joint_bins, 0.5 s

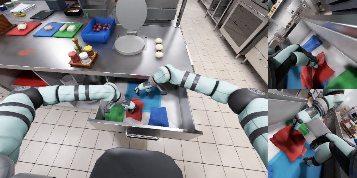R joints 69 37 -70 85 -103 58 126, 491 -4 791, -1 0 -100, 0 100 0, 40, tips 13 13 104, 18 65 105, 4 65 105. L joints 59 50 -75 106 93 -47 -18, 394 62 746, -1 -1 -100, 1 100 -1, 0, tips 11 -32 106, 22 -39 105, 2 -40 106. Torso joints 214. Base. Head 6 46. Camera 156 8 1325, 57 7 -82, 10 -100 -2

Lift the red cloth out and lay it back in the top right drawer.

128 128 128 128 128 128 128 127 128 128 128 128 128 128 128 128 128 115 126 128 116 128 138 105 0 128 128 128 128 128 128 128 128 128 128 128 128 128 128 128
